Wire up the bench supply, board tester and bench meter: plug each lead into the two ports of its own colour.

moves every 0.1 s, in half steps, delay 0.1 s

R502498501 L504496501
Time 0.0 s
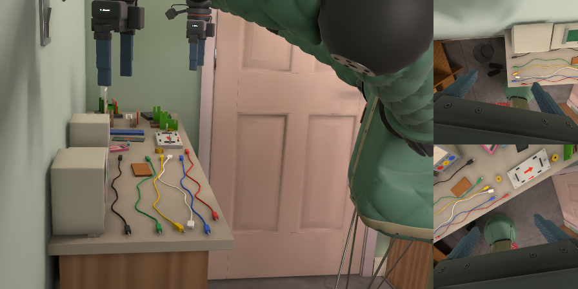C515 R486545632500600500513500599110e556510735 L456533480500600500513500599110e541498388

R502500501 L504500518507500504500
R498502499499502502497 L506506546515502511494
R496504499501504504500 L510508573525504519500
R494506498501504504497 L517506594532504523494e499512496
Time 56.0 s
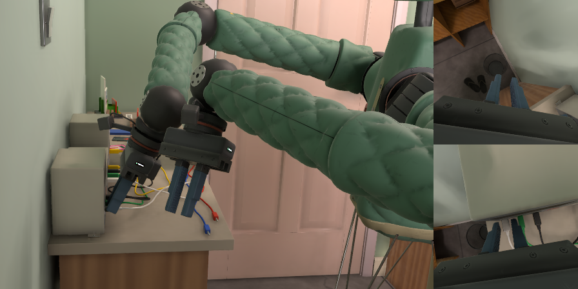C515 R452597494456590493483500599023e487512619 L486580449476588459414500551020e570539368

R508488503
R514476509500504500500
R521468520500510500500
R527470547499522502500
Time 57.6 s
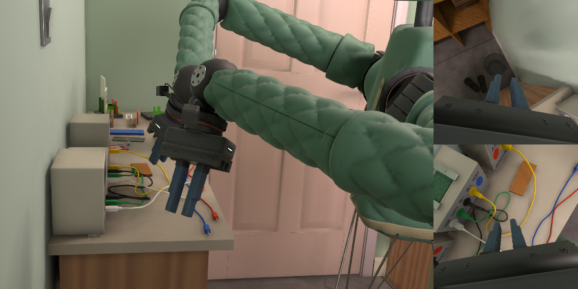C515 R468591559464588531565499576020e497499658 L487580449476588460414500551020e571539368

R521498608502540501500
R521498608502540501500e529502566
R521498608502540501500e532500568
R523498607502540501500e534506568
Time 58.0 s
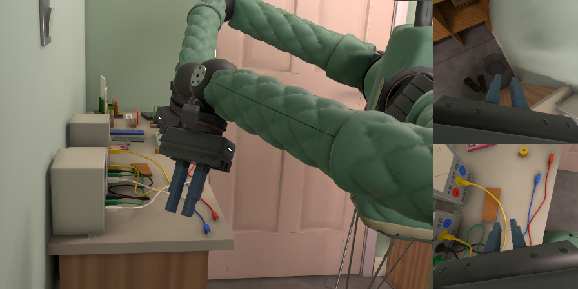C515 R472591582474588541584499554020e503499675 L487580449476588459414500551020e571539368

R522500606502540501500e535510571
R520504604502538501500e537512567
R519508595501534503500e535514560
R516520579502526501500
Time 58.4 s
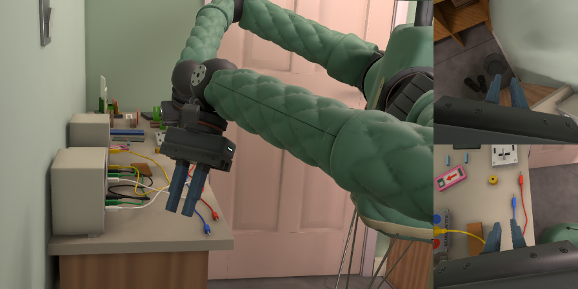C515 R475592602485587547595500531020e512500691 L487580449476588459414500551020e571539368

R512526559502516501500
R510526541502508501500
R506518525500504500500
R504508512
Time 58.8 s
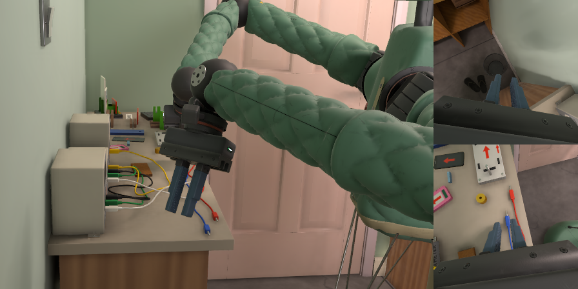C515 R478598616491587549598500517020e518503701 L487580449476588459414500551020e571539368

hold
hold
L505500516500494500500
L510506535500486500500
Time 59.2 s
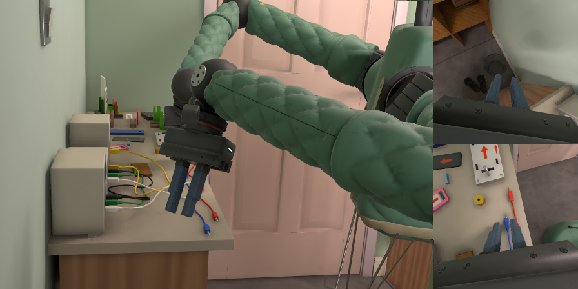C515 R478598617492587549599500517020e518504702 L487580449476588459414500550020e571539368

L515512558498476499500
L519518576497468501500e396436539
L523520590497462501500e379428553
L524520592498460499500e375434564
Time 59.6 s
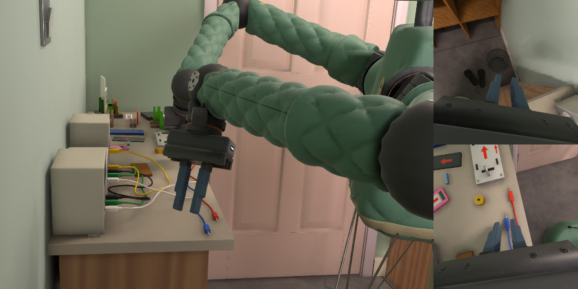C515 R478599617492587549599500517020e518504702 L490584463484588454405500533020e556530373

L525524595498458499500
L526524593500458500500
L525526590500460500500
L522528581500464500500e405478578
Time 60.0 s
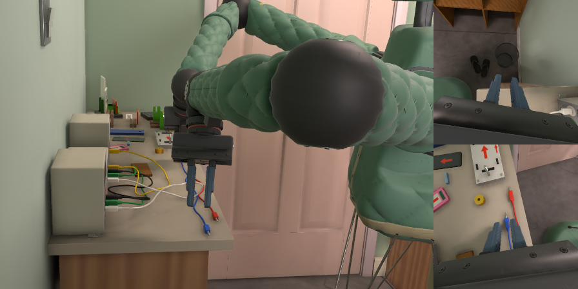C515 R478598617492587549599500517020e518504702 L495589483499587451400500502020e530518389

L518532567499474502500
L515532551500486500500
L511526535500492500500
L507514523502494501500
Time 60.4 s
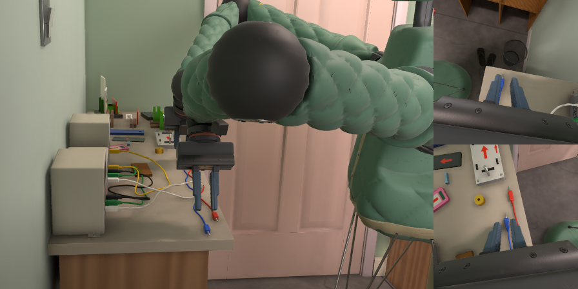C515 R478598617492587549599500517020e518504702 L498597496508586450401500485020e513515403

L504506512
hold
hold
hold
R501514504500506500500 L500512500
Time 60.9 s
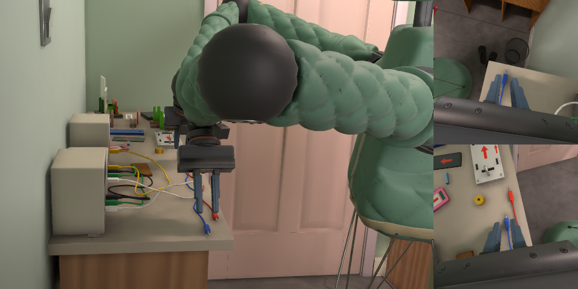C515 R478598617492587549599500517020e518504702 L498599498508587451401500483020e510516405

R500530506500512500500 L501528498
R499534504500510500500 L503532499
R499528502 L502528501
R501520503e490512492 L504520501
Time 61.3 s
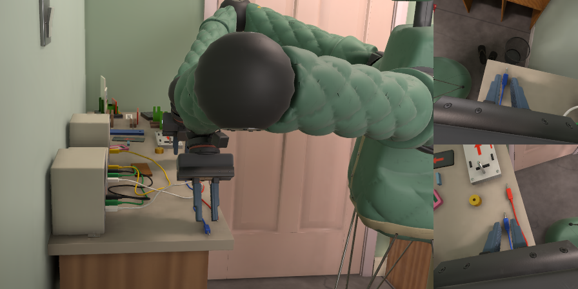C515 R478604618495587550599500511020e516508701 L498604498508587451401500483020e509519405

R503514503 L504512501
R502504501
hold
hold
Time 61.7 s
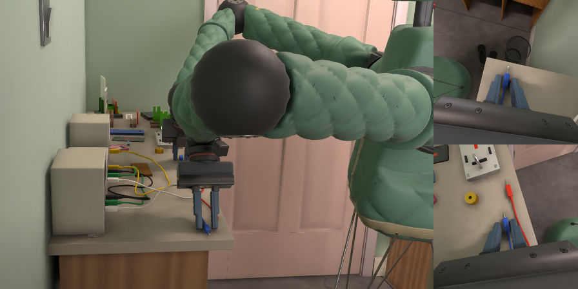C515 R478607618495587550599500511020e516509701 L498607498508587451401500484020e508521406

R502500501500500500480 L500498500498500499480
hold
L501498503
hold
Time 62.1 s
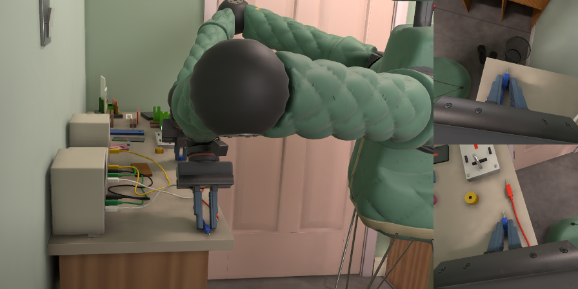C515 R478607618495586550599500510009e515509700 L498607497509586450401500483010e508521406

hold
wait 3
R500494500498492499500 L500482500500506500500e499488502
R497486501498482499500 L498464499500512500500e504480499
R494476500499472502500 L495440503500518500500e509472497
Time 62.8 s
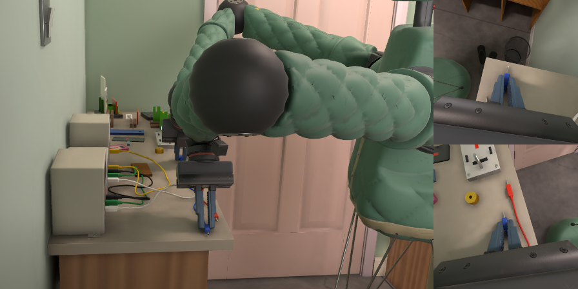C515 R477607618494587550599500513009e516508701 L498606497508586450401500485009e508520406

R490472499499466502500 L490424505500524500500e511468497
R486470497500460500500 L470414515500530500500e504462508
R482468496500458500500 L451418528500534500500e492458523
R474468496500460500500 L430442544499534502500e473464542
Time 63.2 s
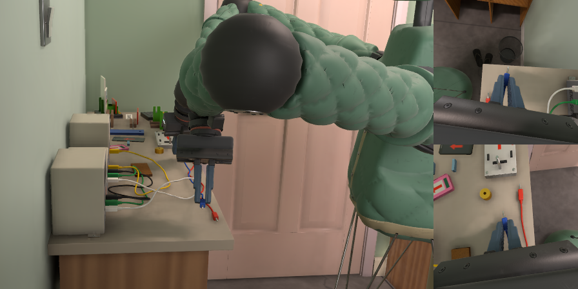C515 R475602617482587546593500536009e519505703 L494591499499587450400500503009e511512405

R465466492500462500500 L417464554499530502500e459474554
R449464487500462500500 L412476561500528500500e452482562
R440466484499460502500 L419484566500528500500e451488564
R436466483499460502500 L430492572499534502500e451494566
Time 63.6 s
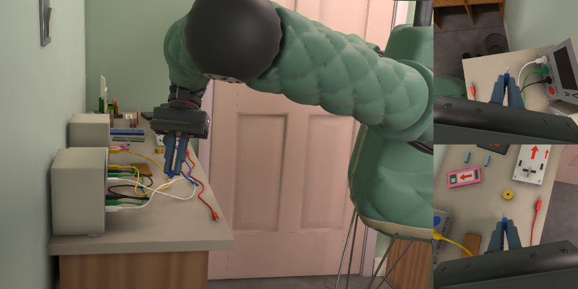C515 R467595615469587539578500562009e522501704 L477582509488587452403501526009e504505415

R436470483499460502500 L444500578499540502500e452498562
R443478481500462500500 L457508585501546503500e455498565
R451488482500464500500 L466514590502552501500
R468496483499464502500 L472516590502552501500
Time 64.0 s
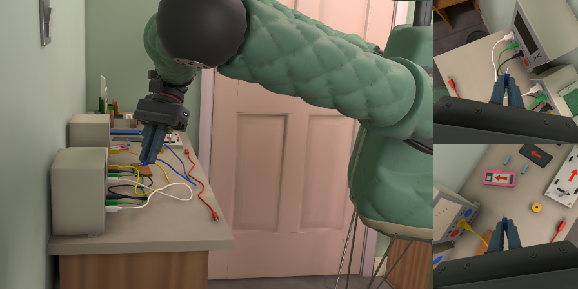C515 R453589611459587528557500582009e523499704 L464582526474586457415500552009e495503429

R480504485499460502500 L474518592502554501500
R488508485499458502500 L475520593500554500500
R490512486500458500500 L475518593500552500500e466512558
R490516484500458500500 L475518587502548501500e472512552
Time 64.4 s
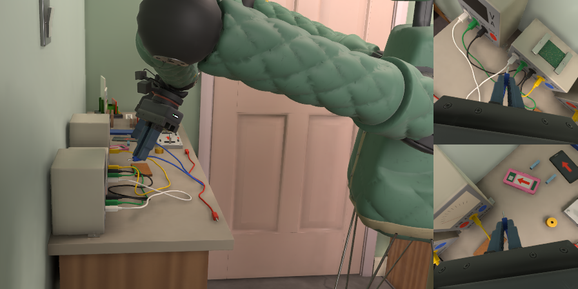C515 R447590608453586518534500594009e524502707 L458586543461587468437501578009e487504441

R490518484498458499500e503522511 L478518579502546501500e475516542
R490516484498460499500 L479518565502542501500
R488512485499464502500 L480516548502534501500
R485512487499472502500 L479522531502524501500
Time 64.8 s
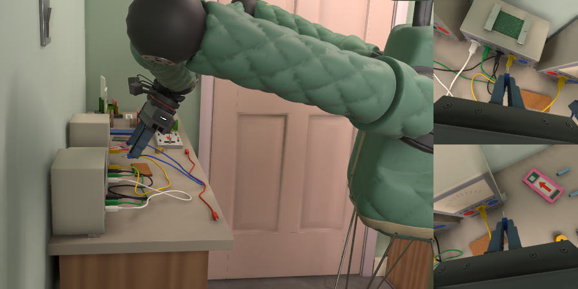C515 R444594604450587500500500600009e526505711 L452590563452587485472501596009e483505450

R482508490500482500500 L477524518500512500500
R484504492500490500500 L481522506
R487502494500494500500 L487516500500502500500
R495500496 L494508498
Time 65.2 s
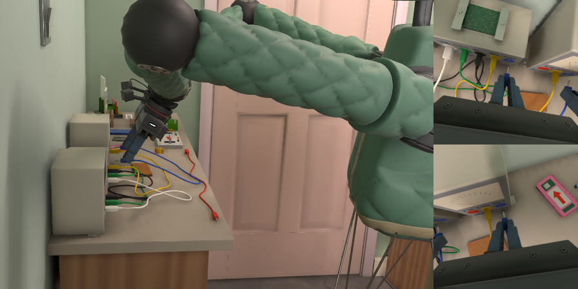C515 R441597602450586492485500599009e525507711 L447596568451587491483501599009e481509453

hold
hold
hold
hold
hold
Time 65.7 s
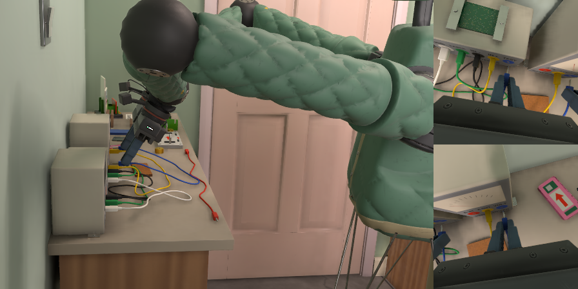C515 R440597602451586491483500599009e525508711 L446597568451587491484501599009e480510453

R501496498 L501498496
R499496496
L501498496
hold
hold
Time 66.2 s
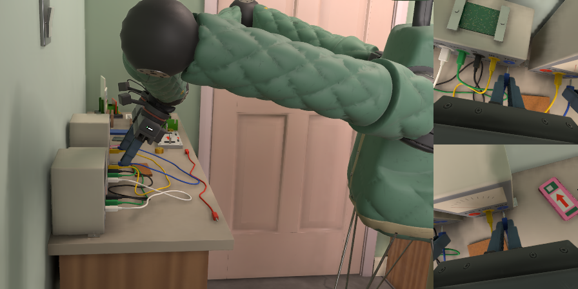C515 R439597602451586491483500599009e525508711 L446597567451587491484501599009e480510452

hold
R498498499 L498496499502500501500
R496498499 L494496498
R493496496 L491496497
R491496495 L491496497
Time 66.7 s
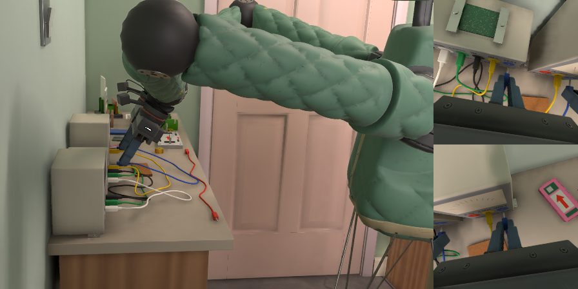C515 R439597602451587491484500599009e524508711 L445597567451587492484500599009e481510452

R491496497 L491498497499500502500
R489498496501500503500 L489498496
R485498495 L486498497499500502500
R480498496499500504500 L480498496501500504500
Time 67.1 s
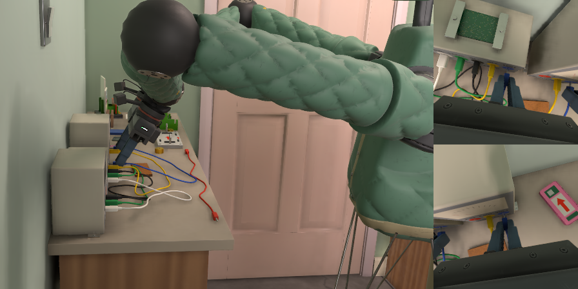C515 R437597601450586492484500599009e523508709 L443597567450586492484500599009e481511452

R475498494 L474498496
R470498494498500506500e484506484 L472498495500500506500
R466498493499500508500 L466498493
R466500493 L464498494
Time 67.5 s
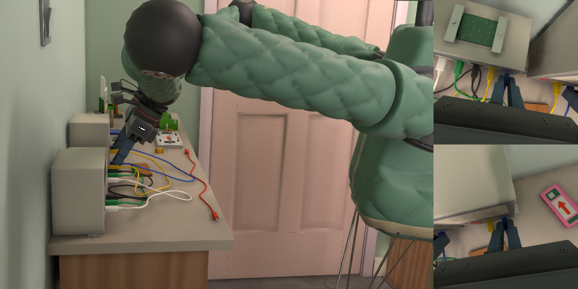C515 R434597601450586492484500599009e522508708 L441597566450586491483501599009e481511452

R470500494
hold
R482498496498500506500 L482498498502500507500
R491498497499500502500 L492498499501500503500e499496504
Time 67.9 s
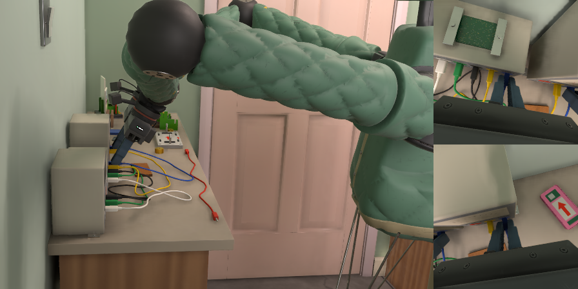C515 R434597601451587492484500599009e521508707 L440597566451587491484501599009e480512452

R492498497 L492498497
L492498497
hold
L491498497501500503500
hold
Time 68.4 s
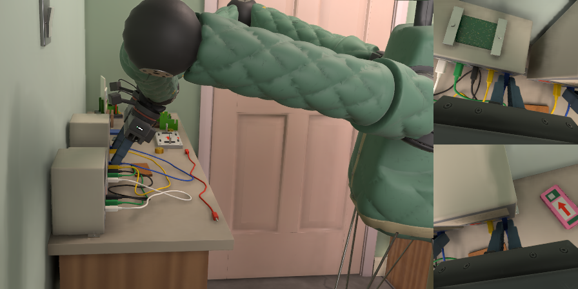C515 R434597601451587492484500599009e521507707 L440597566451587491484501599009e481511452

R491498495499500504510 L491498497501500503510
R493498496 L492498497
L494498498
R503498499 L503498499
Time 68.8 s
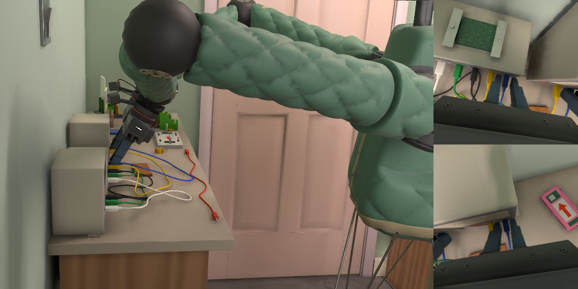C515 R433597600451587492484500599019e521507707 L439597566451587492484500599019e481511451

L508494501
R508492501 L508492501
R508492501 L506492500
R506492500 L506492500
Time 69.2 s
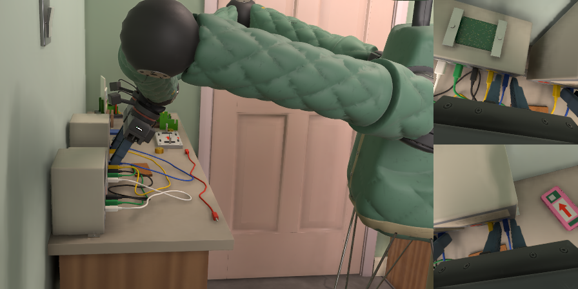C515 R434597601450586492484500599019e522507708 L440597566450586492484500599019e481510451

R507488498 L509488499
R515480501500506500500 L515478499500494500500
R522472505500514500500 L525466496500488500500
R531472515500528500500 L540454486500476500500
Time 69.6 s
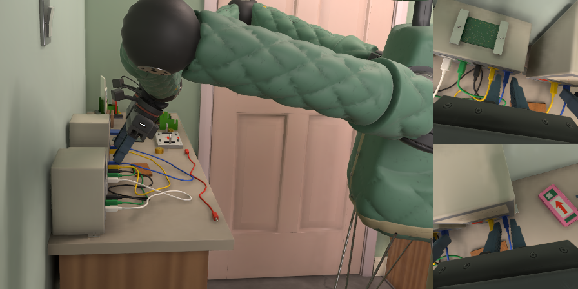C515 R435595601450586492485500599019e523506709 L441595566450586491482500598019e481509451

R541476522500538500500 L554452471500464500500
R546484526500546500500e500488494 L563458458500454500500
R547494530500548500500e498490493 L567468444500448500500e509482492
R546500532501548498500e496496494 L567476438500448500500e511486487
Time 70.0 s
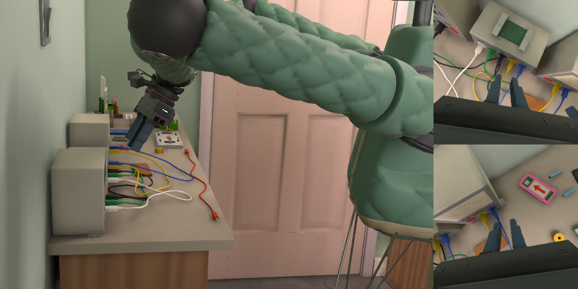C515 R445590606450586508516501599019e525503709 L454585559455586477454499589019e483504451

R547500535501548498500e496498494 L570482437500448500500e510492482
R547500535500548500500 L570488437501448498500e511500480
R547498535500548500500 L570492437499448497500e510504476
R547498535501548498500 L572498435499446497500e516484478
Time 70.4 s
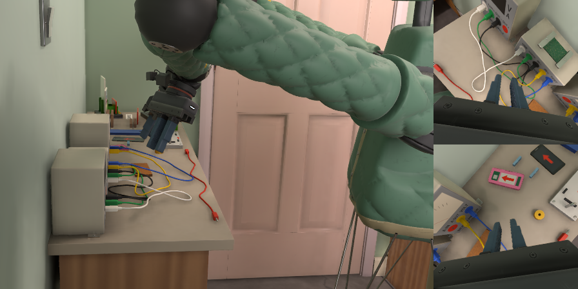C515 R454591614456586524550501587019e526501709 L468582546467587463424499565019e486500446

R547498535501548498500 L573502434500446500500e523466480
R547498535500548500500 L572502435500448500500e524478472
R547500535500550500500 L575504434501446498500e521502461
R547500535501548498500 L570506437501446498500
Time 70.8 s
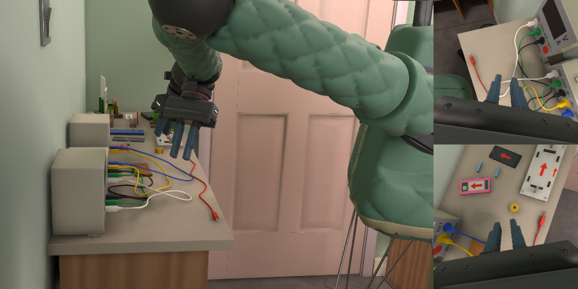C515 R463591621466587537574501567019e527500710 L482582534481587454407499536019e492495440

R546502534501548498500 L567510438501448498500
R547506535501548498500 L563528443499454497500
R544512532502542501500 L551544454498462499500
R542522531502534501500 L539554466500472500500e502538475
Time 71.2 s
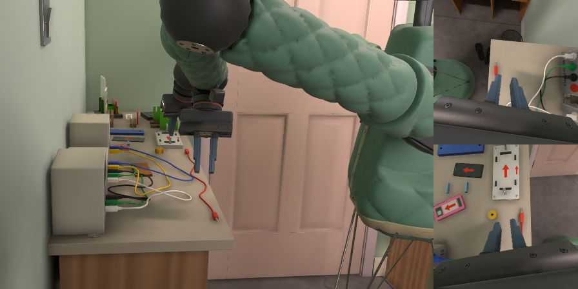C515 R474592629484587547595500532019e529501712 L497587520502587450400500496019e497498429

R535526527501522498500 L526552479500482500500e495532490
R527522520500514500500 L516542489500488500500e492526497
R517516512500510500500 L511528493500492500500
R509506505
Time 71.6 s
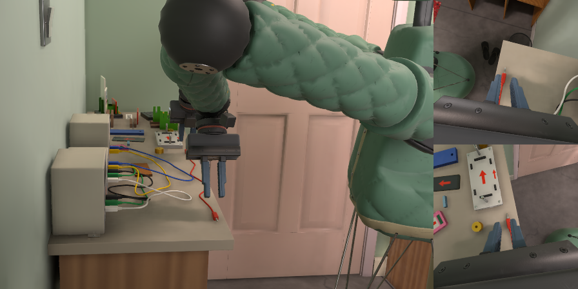C515 R481598634491586549599501517019e531505716 L502598515508587451402500483019e497504425

L503500499
hold
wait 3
L501498503
hold
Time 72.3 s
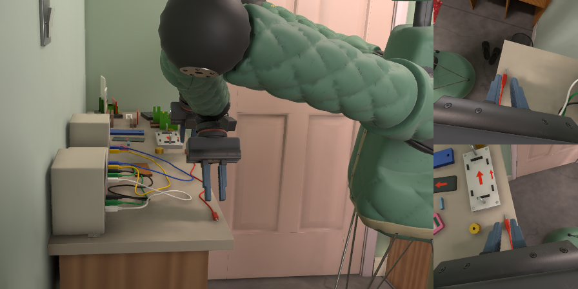C515 R481598635492586550599500516019e531506716 L502599515509587451402500482019e497506424

hold
hold
R503514499500498500500e491508497 L503514499
R503530499e485514493 L503528497500498500500
R502534501500498500500 L503534497
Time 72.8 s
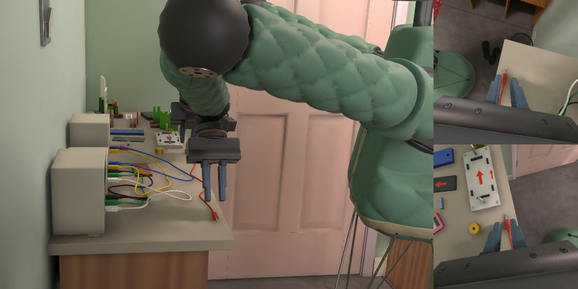C515 R481600635492587549599500516019e531506716 L502600515509587451402500482019e496506425

R500528500 L503528499
R502518501 L502518501
R503512499 L502512501
R503506499 L503506499
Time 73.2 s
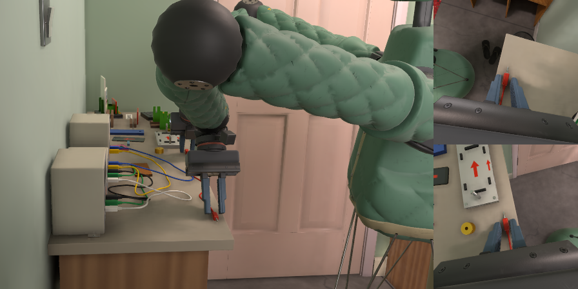C515 R481606635492586550599500517019e529509715 L502606515509587451402500481019e495510426

hold
R502500501500500500481 L503500499500500500481
hold
hold
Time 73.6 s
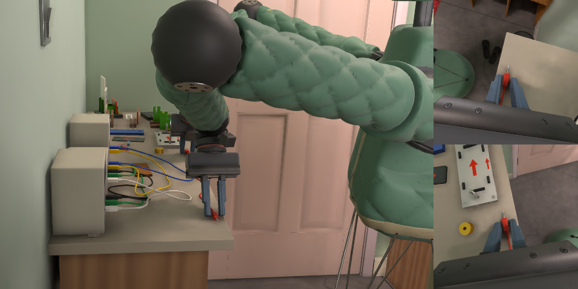C515 R481607635491586550599500517019e528509715 L502607515509587451402500481019e494511426

hold
hold
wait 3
R499486497498492499500 L498486499500508500500
R496470494498482499500 L496470499500520500500
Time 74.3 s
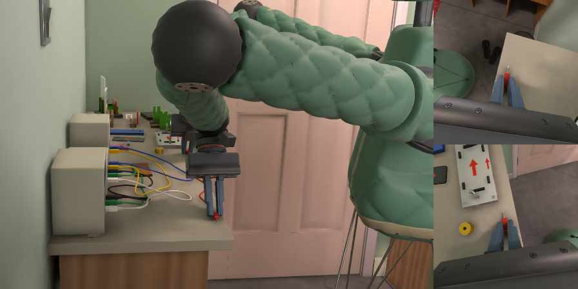C515 R481607635491586550599500517009e528509715 L502607515509587451402500481009e494511426

R493448489500472500500 L494450498500532500500e510466501
R491436482502464501500 L492436497499542502500e515460499
R478442470499456502500 L484432499499548502500e519462494
R468462456500452500500 L473438499500552500500
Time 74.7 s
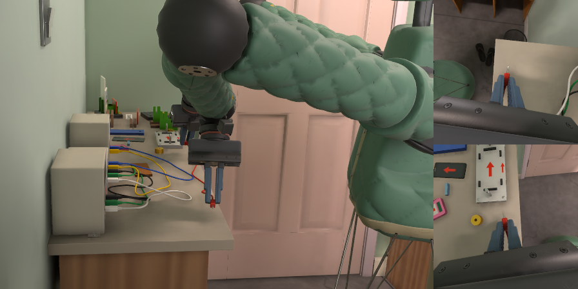C515 R479598632482587547593500536009e532504716 L501598514498587450400500503009e497504425

R461480447500450500500e479488474 L453446501498552499500
R455492439500448500500 L439456501498552499500
R454496436500448500500 L419466503500552500500
R456496437499448502500 L408478505502552501500e518508472
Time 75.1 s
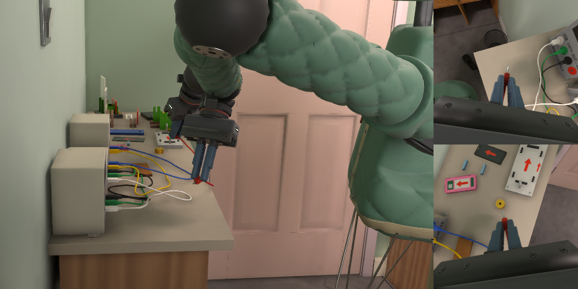C515 R472593623468587539577500564009e529500712 L493587514482586453407500536009e503499421

R456494437499448502500 L406486505499552502500e514508477
R457496439497448501500 L416492506499548502500e511512480
R457496439498448499500 L432502507501548503500e511518480
R454496441500448500500 L450512511502548501500
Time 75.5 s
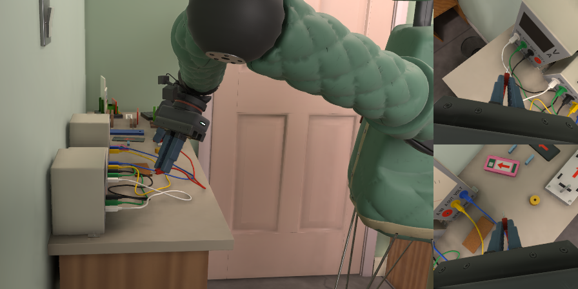C515 R461593607455587521542500591009e524501707 L471584515465587465430501572009e507500415

R455496439499450502500 L463522511500552500500
R456496441497450501500e479512480 L468528508500552500500
R463498452497456501500 L474528508502548501500
R468502462499462502500 L477524507501540503500
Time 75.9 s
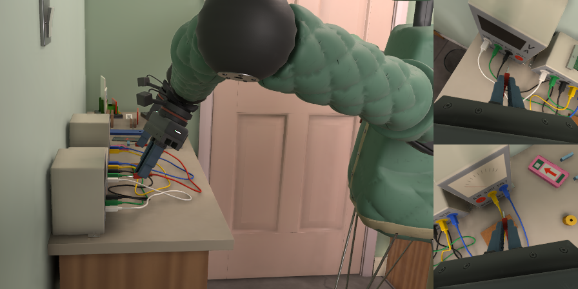C515 R451592594450587503506500600009e520502703 L462588517454587480461501592009e510505409

R472512472500474500500 L477526505499526502500
R473516480500486500500 L478528503500514500500e491516503
R480518491500492500500 L480524502500506500500e489508507
R489514496 L487514500500504500500
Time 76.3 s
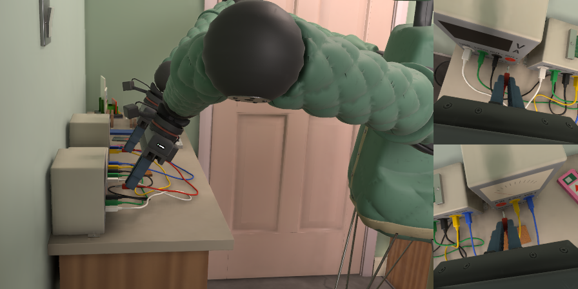C515 R444595587451587493485500599009e517504701 L456595518451587491482500598009e511510406

R496506501 L496506501
hold
hold
hold
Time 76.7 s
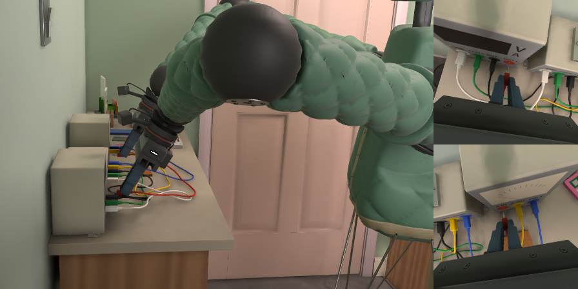C515 R442597586451587492483500599009e516506700 L454597518451587492484500599009e511511406

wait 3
R501496503
hold
hold
R503498503
hold
R499498502 L500496500
R498496499 L496496501
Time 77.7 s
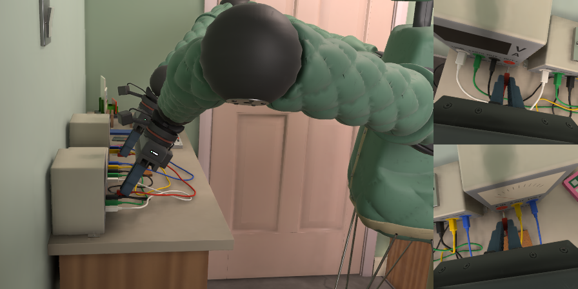C515 R442597587451587492484500599009e516506700 L454597518451587492484500599009e511511406

R496496499 L492496499
R494498500 L492496499
R490498499 L492498499499500502500
R490498499499500502500 L489498501
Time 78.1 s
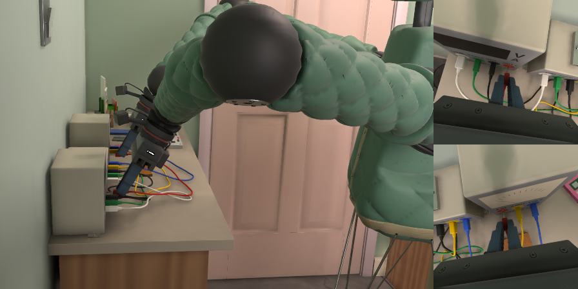C515 R440597587451587492484500599009e516506700 L452597517451587492484500599009e511511406

R488498498 L487498500499500502500
R484498499499500504500 L482498498
R477498499 L476498496501500504500
R473498497498500506500e489508490 L473498497500500506500
